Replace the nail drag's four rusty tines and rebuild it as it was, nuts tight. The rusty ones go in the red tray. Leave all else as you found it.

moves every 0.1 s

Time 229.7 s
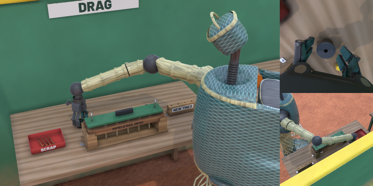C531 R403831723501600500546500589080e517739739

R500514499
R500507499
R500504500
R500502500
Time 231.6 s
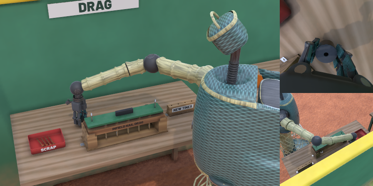C531 R403827723500600500546500589051e518738740

hold
hold
hold
R501489499
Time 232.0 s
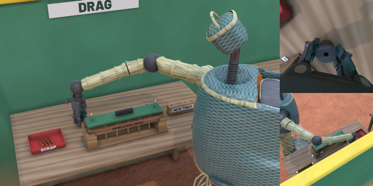C531 R403826723500600499546500589051e518738740

R501478499
R500461500e502484505
R500448499e504477506
R500439499
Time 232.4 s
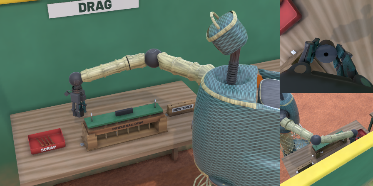C531 R403809723500600500546501589051e519731742

R501434499e504469505
R503433495e504472504
R506437489e504470503
R514446475e507475505
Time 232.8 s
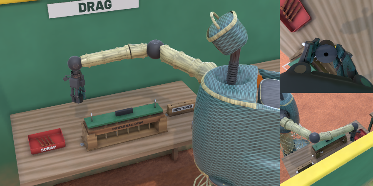C531 R405782720500600500546501589051e522717744

R522454462
R529471452
R531484447500500499500e508489505
R532494445e504497503
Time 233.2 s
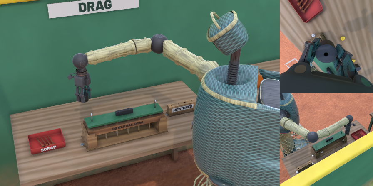C531 R417772698499600500546500589051e527710747

R531498447
R527505456
R520512468
R510518483e498510500
